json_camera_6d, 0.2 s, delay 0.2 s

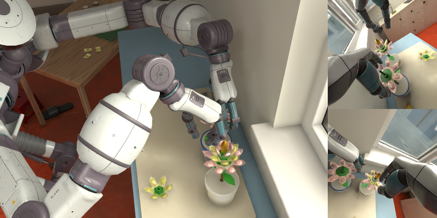R 106 70 1003, 7 69 72, 96 16 -24, 19, tips 21 39 153, 30 77 155, 5 78 155. L 183 15 1172, 11 69 71, -23 -68 70, 95, tips 21 -2 153, 30 -122 155, 5 -113 154. Camera 1100, -7 -69 -72
{"right": {"position": [0.106, 0.070, 1.003], "rotation": [0.275, -0.707, 0.651, 0.959, 0.155, -0.237], "gripper": 0.019, "thumb": [0.021, 0.039, 0.153], "index": [0.030, 0.077, 0.155], "middle": [0.005, 0.078, 0.155]}, "left": {"position": [0.183, 0.015, 1.172], "rotation": [-0.966, 0.242, -0.087, -0.232, -0.678, 0.697], "gripper": 0.095, "thumb": [0.021, -0.002, 0.153], "index": [0.030, -0.122, 0.155], "middle": [0.005, -0.113, 0.154]}}

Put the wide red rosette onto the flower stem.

{"right": {"position": [0.105, 0.070, 1.003], "rotation": [0.276, -0.707, 0.651, 0.959, 0.155, -0.238], "gripper": 0.019, "thumb": [0.022, 0.039, 0.153], "index": [0.030, 0.077, 0.155], "middle": [0.005, 0.078, 0.155]}, "left": {"position": [0.183, 0.023, 1.180], "rotation": [-0.966, 0.242, -0.087, -0.232, -0.677, 0.698], "gripper": 0.097, "thumb": [0.021, -0.001, 0.153], "index": [0.030, -0.123, 0.155], "middle": [0.005, -0.114, 0.154]}}
